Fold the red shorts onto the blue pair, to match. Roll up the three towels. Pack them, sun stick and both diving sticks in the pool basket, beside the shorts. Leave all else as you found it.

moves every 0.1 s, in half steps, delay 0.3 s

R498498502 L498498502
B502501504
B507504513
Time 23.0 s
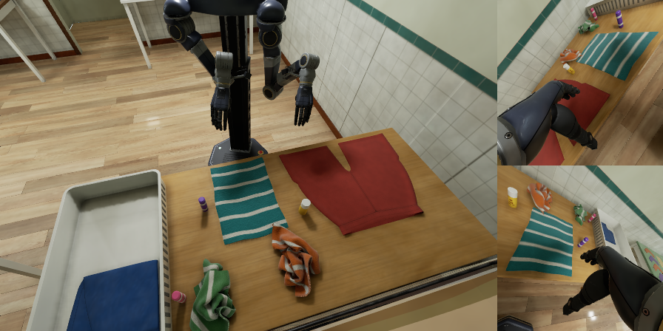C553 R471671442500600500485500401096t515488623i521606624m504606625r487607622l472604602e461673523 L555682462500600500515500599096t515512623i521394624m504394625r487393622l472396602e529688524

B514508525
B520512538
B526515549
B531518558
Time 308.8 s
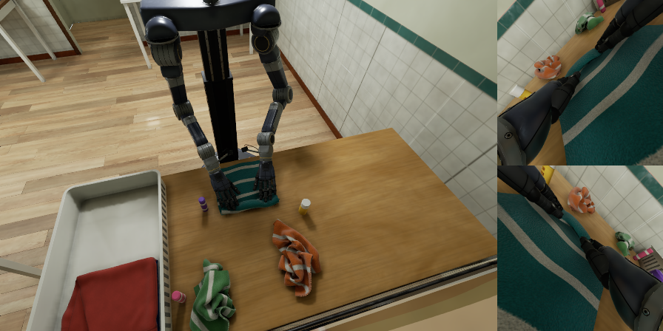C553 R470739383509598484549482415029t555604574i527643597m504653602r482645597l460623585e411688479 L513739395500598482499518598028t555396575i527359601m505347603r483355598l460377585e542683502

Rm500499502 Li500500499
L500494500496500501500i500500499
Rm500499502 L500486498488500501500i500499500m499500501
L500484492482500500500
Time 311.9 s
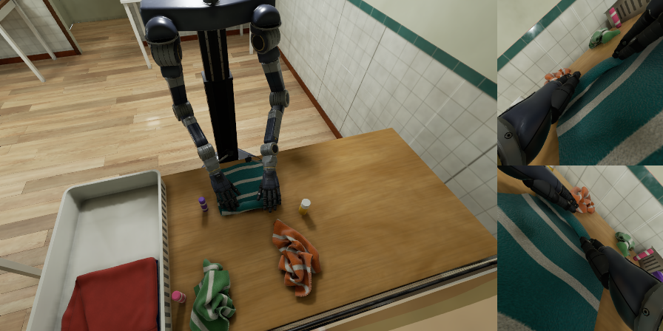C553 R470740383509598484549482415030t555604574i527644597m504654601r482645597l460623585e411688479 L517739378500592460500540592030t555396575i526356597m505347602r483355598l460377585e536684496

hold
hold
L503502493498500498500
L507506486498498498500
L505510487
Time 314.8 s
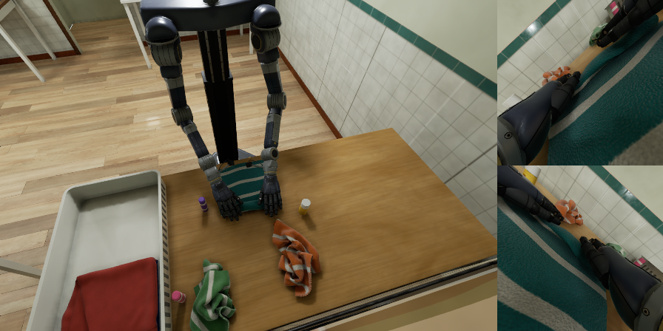C553 R475741366520592466546461420029t555604574i527643597m504653602r482645597l460623585e412687468 L518744374501591459499541591030t555396575i526356597m505347602r483355598l460377585e532684492

hold
hold
hold
R498500509t501500501 L498500509
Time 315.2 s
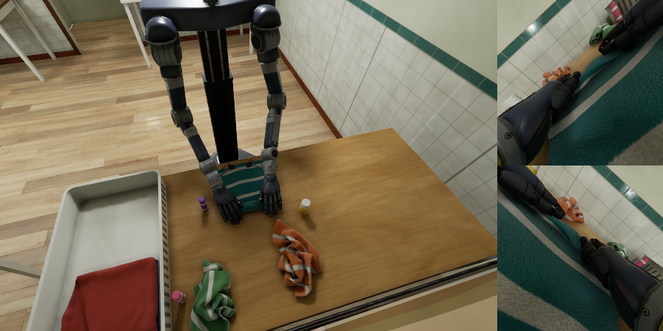C553 R476744365520592466546460421029t555604574i527643597m504653602r482645597l460623585e412687466 L518744374501591459499541591030t555396575i526356597m505347602r483355598l460377585e532684492

R495498513 L495500515
R493498516 L494498520
R496498517t501499501 L494496520
R496498517t499500500 L496498519
R496498517 L496498517
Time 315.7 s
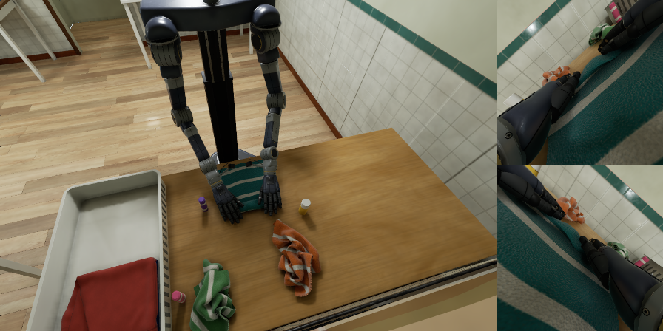C553 R475744366520592466546460421029t556604574i527643597m504653602r482645597l460623585e412687468 L518744376501591459499541591030t555396575i526356597m505347602r483355598l460377585e532685495

R497498515498500500500 L494498518
R495498515 L494498520
R496496517 L496498519
R495498515 L496498517
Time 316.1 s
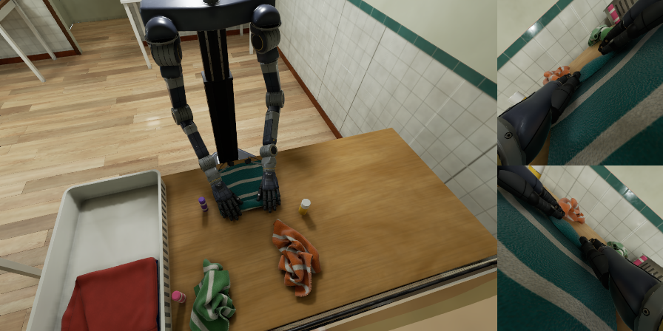C553 R474744370520592466546460421029t555604574i527643597m504653602r482645597l460623585e412688472 L517744380501591459499541591030t555396575i526356597m505347602r483355598l460377585e530686499

R495498515 L496498517
R495496515 L494498520
R496498517 L496498519
R496498517 L494498520
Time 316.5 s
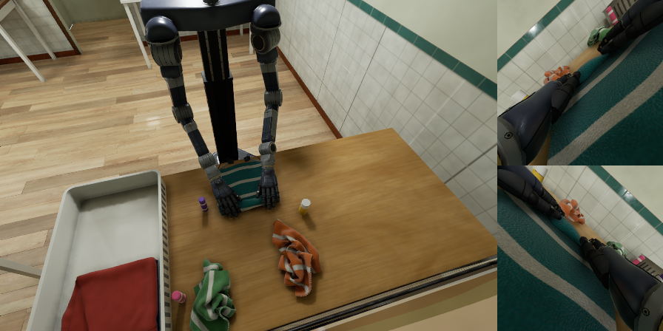C553 R473744373520592465546460421029t555604574i527643597m504653602r482645597l460623585e411688476 L516743384501591459499541591030t555396575i526356597m505347602r483355598l460377585e528687503

R496498517 L494498520
R496498517 L496498517e505498513
R495498515 L496498519502502502500e507498513
R495500515 L498498517e495500515
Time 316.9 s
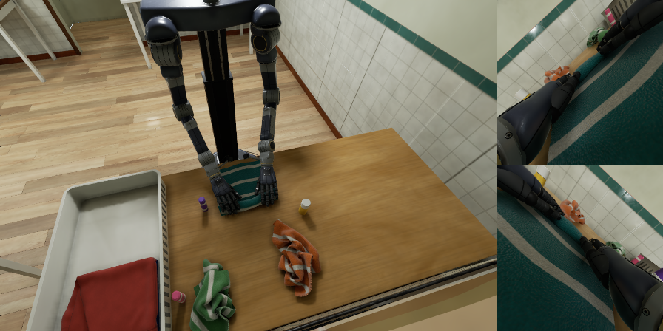C553 R473743377520592465546460421029t555604574i527643597m504653602r482645597l460623585e411688480 L514743388501591459499541591030t555396575i526356597m505347602r483355598l460377585e525687508

R496498509498498500500 L496498511500500500500e493502508
hold
R498500500500500500500
R500500502
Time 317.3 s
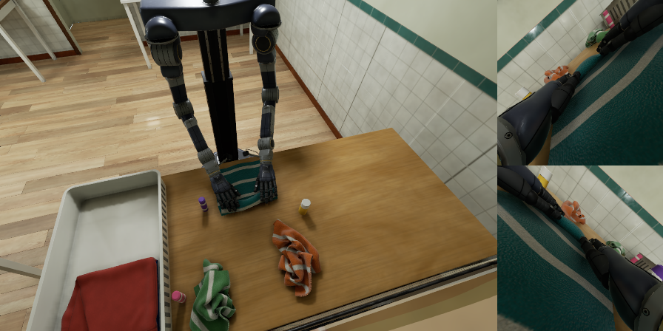C553 R472743380520591465546460421029t555604574i527643597m504653602r482645597l460623585e411688483 L514743391500591459500541591030t555396575i526356596m505347602r483355598l460377585e525687510

hold
hold
R501492494
R503488485
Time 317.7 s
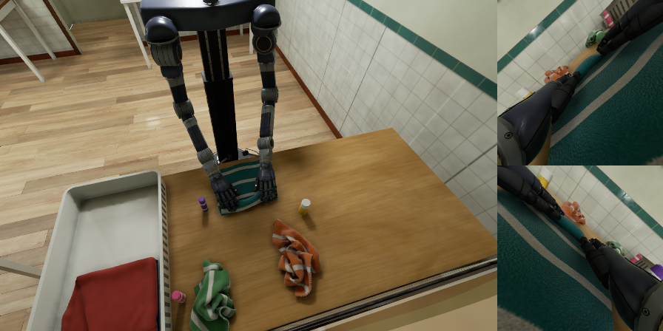C553 R472743380520591465547459421029t555604574i527643597m504653602r482645597l460623585e411688483 L513743391500591459499541591030t555396575i526356596m505347602r483355598l460377585e525687510

R506490480
R506496478
R507498476
R507498474500500498500
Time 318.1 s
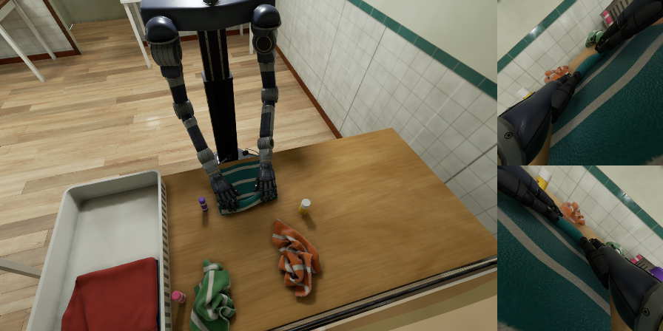C553 R472742377520591465547459421029t555604574i527643597m504653602r482645597l460623585e411688480 L513743391500591459499541591030t555396575i526356596m505347602r483355598l460377585e525687510

R507500474
R507500476
R507502474
R505506476
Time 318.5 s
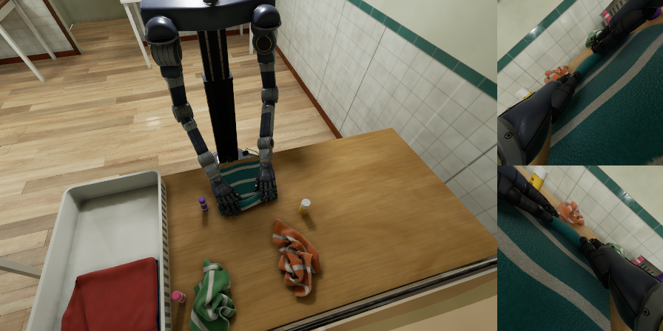C553 R474742372521591465546459421029t555604574i527643597m504653602r482645597l460623585e411688473 L513743391500591459499541591030t555396575i526356596m505347602r483355598l460377585e525687510

R503514487
R501518496
R500510500
R498504502
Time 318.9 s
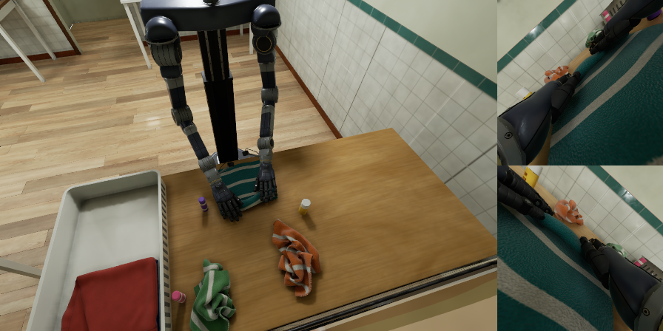C553 R475743366521591465546459421029t555604574i527643597m504653602r482645597l460623585e412687467 L513743391500591459499541591030t555396575i526356596m505347602r483355598l460377585e525687510

Rt501500500
hold
hold
R498500509t501499501
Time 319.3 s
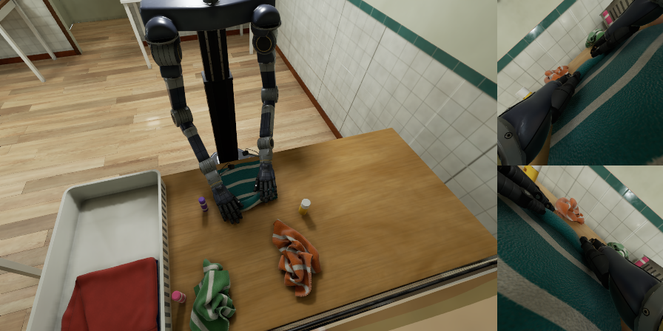C553 R475745366521591465546459421029t555604574i527643597m504653602r482645597l460623585e412687467 L513743391500591459499541591030t555396575i526356596m505347602r483355598l460377585e525687510

R497498515
R496498517
R494498518
R496498517
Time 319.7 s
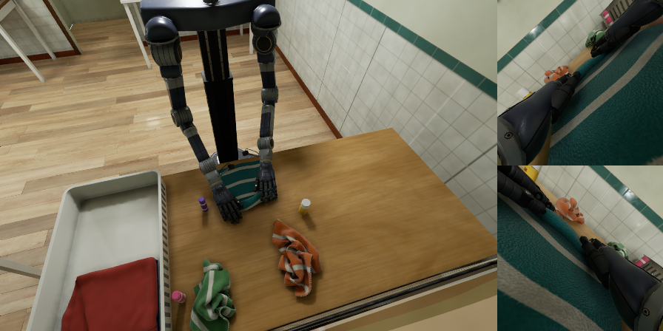C553 R475745367521591465546459421029t555604574i527643597m504653602r482645597l460623585e412687468 L513743391500591459499541591030t555396575i526356596m505347602r483355598l460377585e525687510

R495498515
R495498515500500502500
R496498517t500500501
R496498517
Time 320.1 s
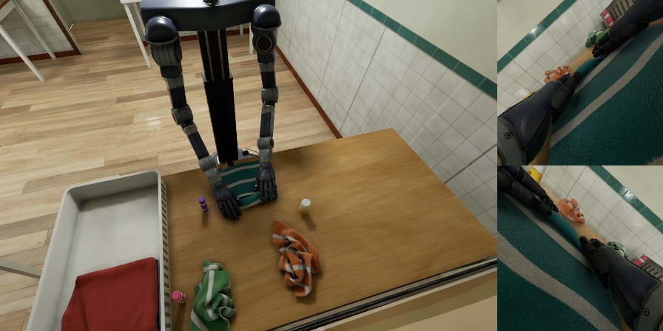C553 R474745370521591465546459421029t556604574i527643597m504653602r482645597l460623585e411688472 L513743391500591459499541591030t555396575i526356596m505347602r483355598l460377585e525687510

R496498517
R496498517t498501500
R494498518t496501500
R496498517
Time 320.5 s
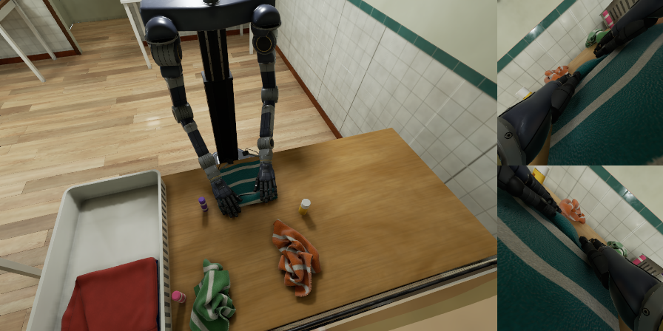C553 R473745374520592465546460421030t556604575i527643597m504653602r482645597l460623585e411688476 L513743391500591459499541591030t555396575i526356596m505347602r483355598l460377585e525687510

R496498517t501500500
R495498515t504499500
R495498515t504499500
Rt503499500
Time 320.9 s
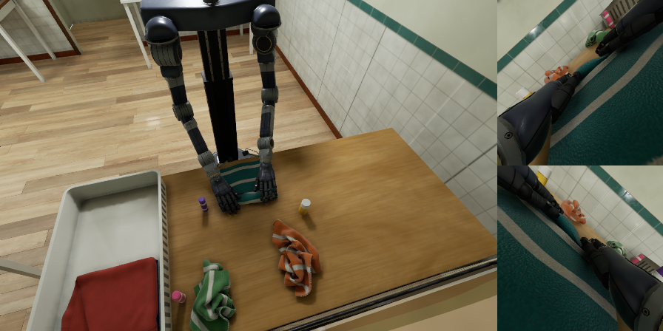C553 R472744377520591465547460421028t552605575i527643597m504653602r482645597l460623585e411688480 L513743391500591459499541591030t555396575i526356596m505347602r483355598l460377585e525687510

Rt502499500
Rt502499500
Rt499500500
R500496502t498501500 L498498502
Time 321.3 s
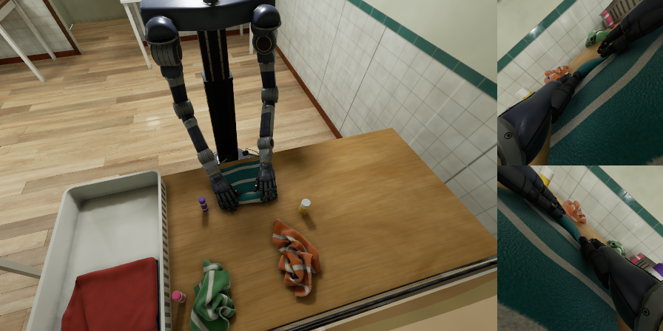C553 R472744380520591465547460421030t557604575i527643597m504653602r482645597l460623585e411688482 L513743391500591459499541591030t555396575i526356596m505347602r483355598l460377585e525687510

R498488502 L498490502
R498478502 L500480502
R500470500t501500500 L500472500
R502468498502502500500 L500470500502498502500
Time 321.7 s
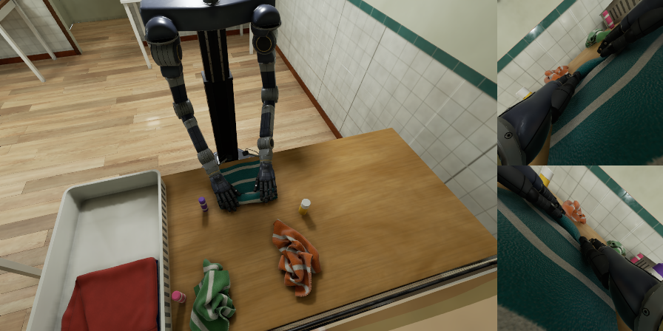C553 R472744380520592465547460421029t556604574i527643597m504653602r482645597l460623585e411688483 L513743391500591459499541591030t555396575i526356596m505347602r483355598l460377585e525687511

R501464496510506498500t499500500 L503466497509494504500
R502460491518510498500t497501500 L505462493515490511500
R502466491518510498500 L502466491515490511500
R501482496510506500500t499501500 L501482496
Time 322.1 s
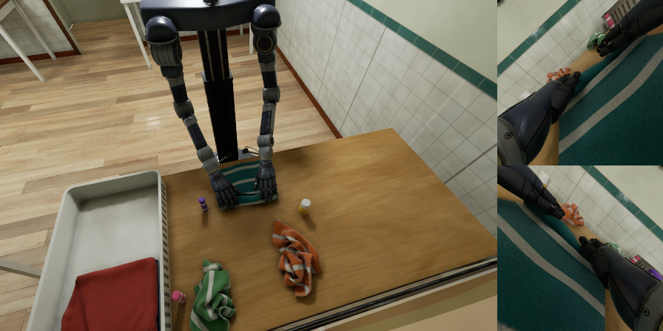C553 R472738379520592466545461420030t557603574i527643597m504653602r482645597l460623585e411688483 L514737391500592461498539592030t555396575i526356597m505347602r483355598l460377585e529687510

R500494500t501500500
hold
R498498502t501500500
Rt502499500
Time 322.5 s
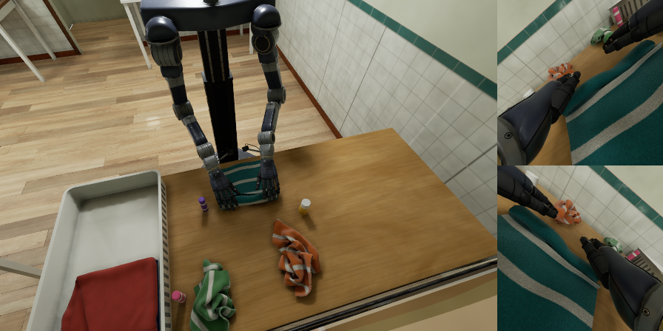C553 R472732378519595475540469414029t555604574i527643597m504653602r482645597l460623585e411688480 L514732389497595468491531595030t555396575i526356597m505347602r483355598l460377585e533686506

Rt499500500 Lt506503502i500503503m500501501
Lt521524514i498512512m500509508r500503503l500500501
Rt499500500 Lt519553533i496522519m499525517r502512511l502504505
Lt492579544i496530521m499533519r503524518l506510511
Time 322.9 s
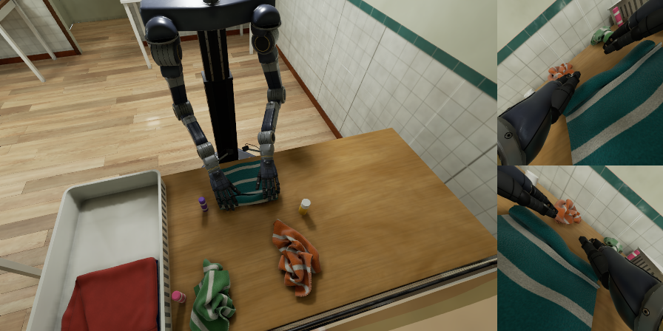C553 R472732378519595475540469414029t556604574i527643597m504653602r482645597l460623585e411688480 L514732389497595468491531595030t556397575i526357598m505347602r483355598l460377585e533686506

Lt448589535i497521514m500529513r504529518l509512512
Lt447564517i498513507m500523506r503519510l509514511
Lt458542501i499508503r502514506l505508506
Lt465537494l502504503
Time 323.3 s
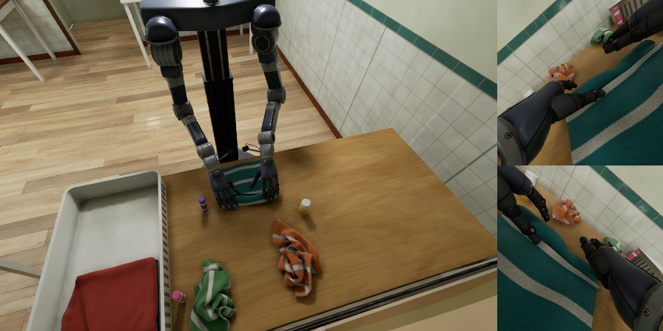C553 R472732378519595475540469414029t555604574i527643597m504653602r482645597l460623585e411688480 L514731389496594468491532594074t559472621i522386621m504381623r486379616l466386595e533686506

Lt467535491l501502502
Lt465534488
Rt502499500i500499501 Lt464530485l501501501
Rt516486508i499493508m500496504r500499501 Lt469525485
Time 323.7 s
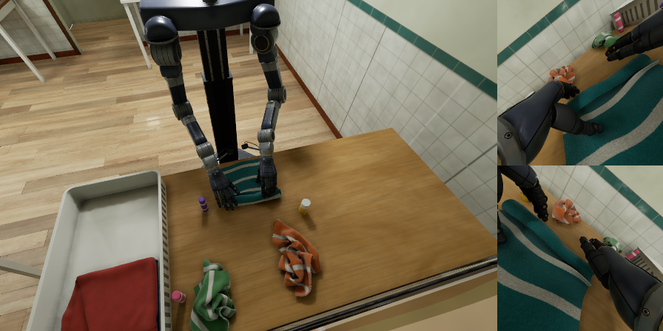C553 R472732378519595475540469414029t555604574i527643597m504653602r482645597l460623585e411688479 L512728389494594468490532594091t531500626i521394624m504394625r488393622l471394601e535685505

Rt523459526i497484516m500485513r502492509l502498503
Rt506430541i496475521m500470519r503480517l505494507 Lt488506493
Rt465413542i496474517m500463517r504473519l508488513 Lt496499499
Rt445425525i497483510m500475510r503476512l509487512 Lt501495503
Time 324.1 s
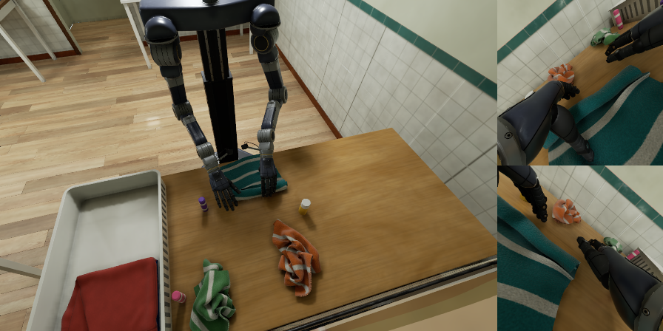C553 R472732378519595475540469414038t571589584i525636605m504647608r483642600l460622586e411688479 L513729389495595471490529595096t500528613i521394624m504394625r488393622l472396602e535685505

Rt445448507i499488506m500484504r502482507l506490508 Lt505491506
Rt452457498l503496503 Lt507488508
Rt456458491i500497501l502496503 L505520497t509486508
Rt461459488 Lt510485508
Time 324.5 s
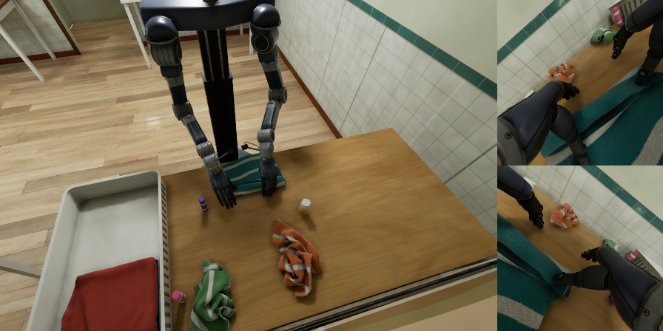C553 R474728377522594474539467414080t549515624i521609623m504611625r487612619l470608599e411688479 L514729390496596471490529595096t500528613i521394624m504394625r488393622l472396602e535685505

Rt464463487 Lt511483508
Rt462468486 Lt510483507
Rt461473486 Lt510481507
Rt460477485 Lt509480506
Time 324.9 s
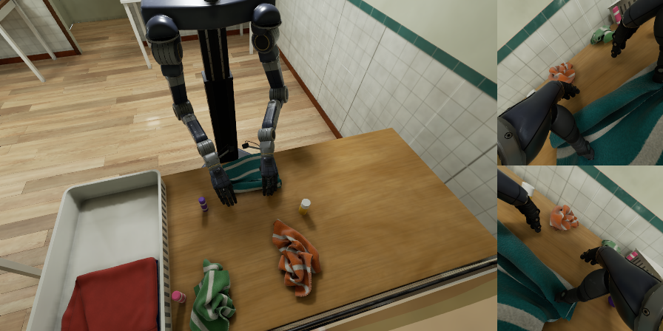C553 R474726378522594475538468413096t535494624i521606624m504607626r487607621l472605602e411688478 L514728391496596472491528596096t509521619i521394624m504394625r488393622l472396602e536685505

Rt462482486 Lt506480506
Rt464486487 Lt504480505
Rt468492489 Lt501481504
Rt471498492 Lt499482504
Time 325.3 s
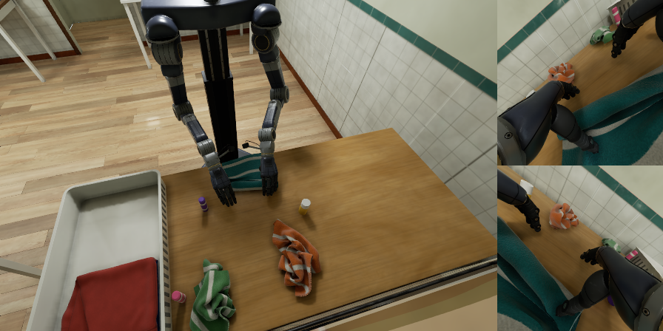C553 R474726378521595477537470412096t522477619i521606624m504607626r487607621l472604602e411688477 L514728391496596472491528596096t519515622i521394624m504394625r488393622l472396602e537684504

Rt474503495 Lt496484503
Rt477507498 Lt493485503
Rt479510500 Lt491487502
Rt481513502 Lt490488502
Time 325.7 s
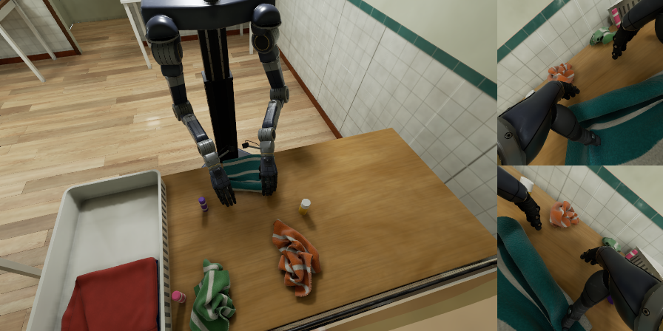C553 R473727378519595477537472412096t512471615i521606624m504607626r487607621l472604602e411688477 L513728391495596472491528596096t523509624i521394624m504394625r488393622l472396602e537685504

Rt482516503 Lt489489502
Rt483518504 Lt488490501
Rt483519504 Lt487491501
Rt483521504 Lt487492500
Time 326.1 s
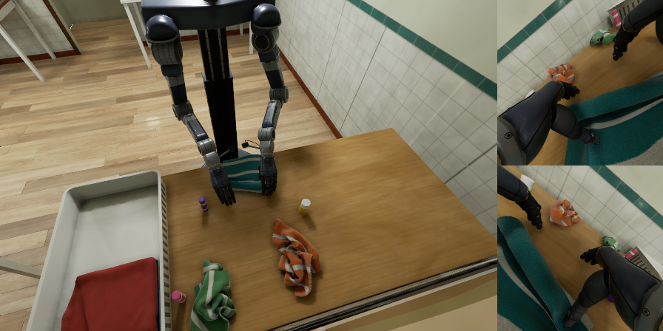C553 R473727379518596478538473411096t511474617i521606624m504607626r487607621l472604602e411688477 L513728391495596471491528595096t522507625i521394624m504394625r488393622l472396602e536685505

Rt484523505 Lt486493500
Rt484526505 Lt486493500
Rt485527505 Lt486494500
Rt486529506 Lt485494499
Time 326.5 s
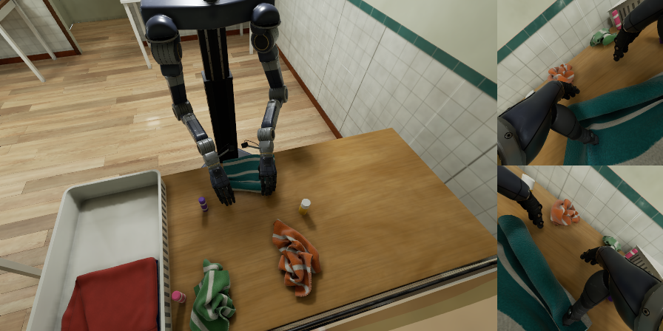C553 R472727379518596479538473411096t512476618i521606624m504607626r487607621l472604602e411688477 L512728391494595471491529595096t519507624i521394624m504394625r488393622l472396602e536685505

Rt487528505 Lt485495499
Rt489528505 Lt485496498
Rt489529505 Lt485498498
Rt490530505
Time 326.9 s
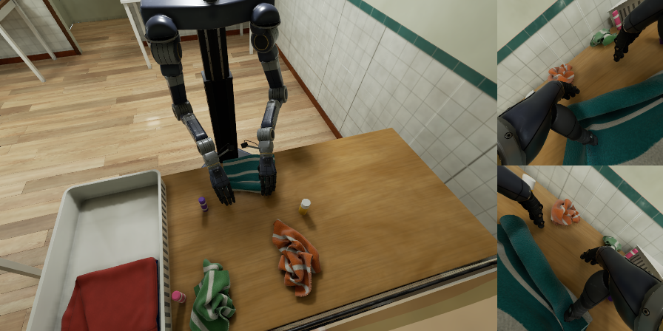C553 R472727379518596479538474412096t511481620i521606624m504607626r487607621l472604602e411688477 L512728391494595470490529595096t517507624i521394624m504394625r488393622l472396602e536685505

Rt491530505
Rt492529504
Rt493528504
Rt494526503 Lt485498498
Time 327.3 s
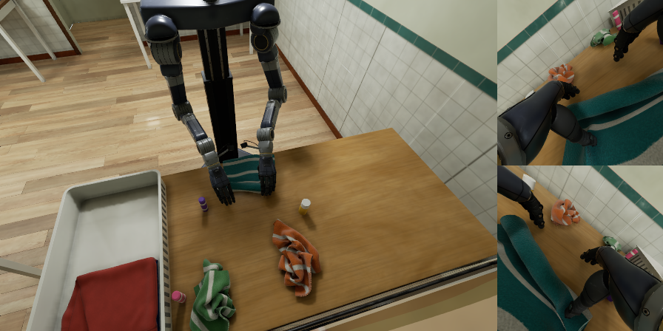C553 R472727379518596479539473412096t511487622i521606624m504607626r487607621l472604602e411688477 L512728391495595470490529595096t516508623i521394624m504394625r488393622l472396602e535685505

Rt494523503 Lt486498498
Rt495520502 Lt488499498
Rt496518502 Lt491499499
R500544492t496516502 Lt494500499
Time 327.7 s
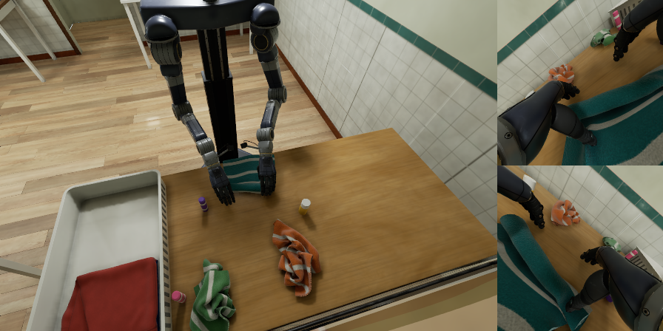C553 R472726379518596478540473412096t511494624i521606624m504607626r487607621l472604602e411688477 L512728391495595470490530595096t516507624i521394624m504394625r488393622l472396602e535685505

Rt496514502 Lt496501499
R501532494t497513502 L515518493t496501499
R501520494t497512502 L511506494t496501499
R501510494t498509501 L509496494t493501499
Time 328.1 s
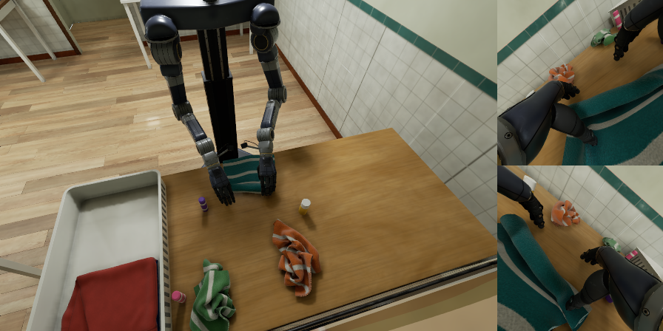C553 R472726379518596478540472413096t512495625i521606624m504607626r487607621l472604602e411688477 L512728391495595470490530595096t519508623i521394624m504394625r488393622l472396602e535685505

R501502496t498506501 L507486496t492501499
R500496498497502497500t498501500 L504482499500500500500
R498490502503508497500t500497499 L502478500505500503500t500502500
R499488506510514500500t501495499 L502480498510500506500t501503500
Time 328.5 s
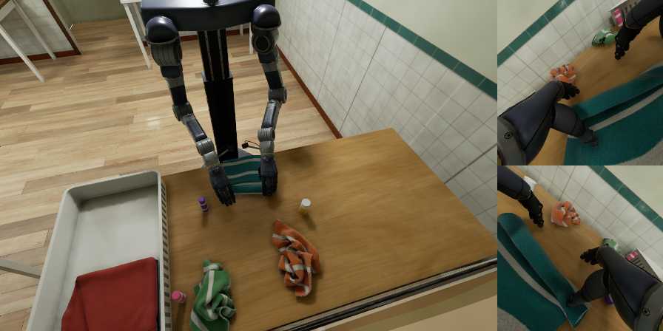C553 R473726378518596477540472413091t512501626i521606624m504607626r487607621l472604602e411688478 L514727390496595469490530595096t514509623i521394624m504394625r488393622l472396602e535685506

R500486510516518501500t502492498 L503482495514500509500
R501486512520522500500t502492498 L507484494517500511500t499502500
R499488516522522499500t503492498 L510484492519500510500t498501500
R498490521523520501500t502494499 L510486490519500510500
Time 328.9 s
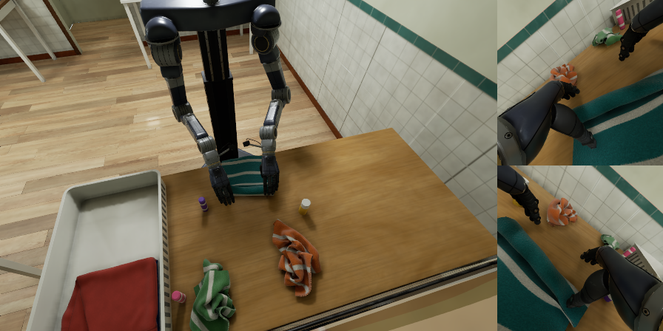C553 R472723379516597484531479407095t512496625i521606624m504607626r487607621l472604602e411688476 L515722389492597477489522597096t514511623i521394624m504394625r488393622l472396602e541683501

R496494521521520502500 L510490490516500509500t502500500
R497496515513514501500 L507494494511500506500
hold
hold
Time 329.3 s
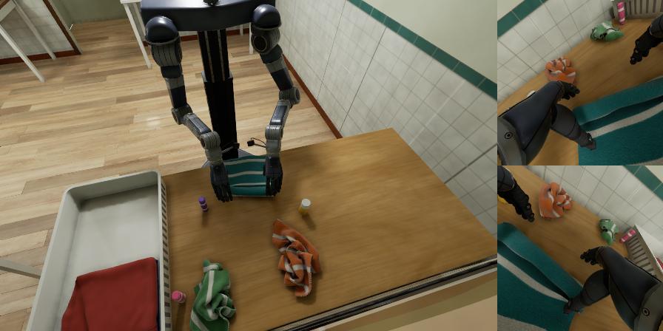C553 R472721383514599498515496401096t515488623i521606624m504607626r487607621l472604602e412688471 L517719387485598490488508599096t513512623i521394624m504394625r488393622l472396602e550677492

hold
hold
hold
hold
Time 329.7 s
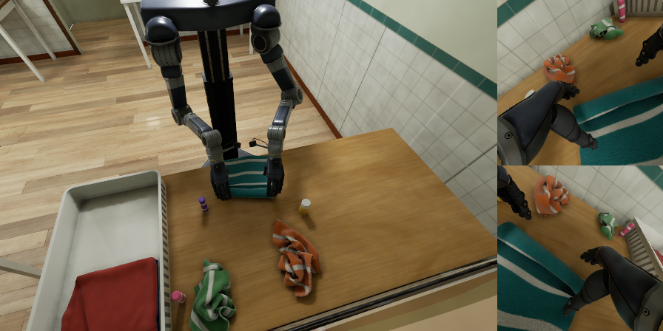C553 R472721384514599499513498401096t515488623i521606624m504607626r487607621l472604602e412688470 L517719387483598492488506599096t515512623i521394624m504394625r488393622l472396602e551677491

R500502500 L498502500
hold
hold
hold
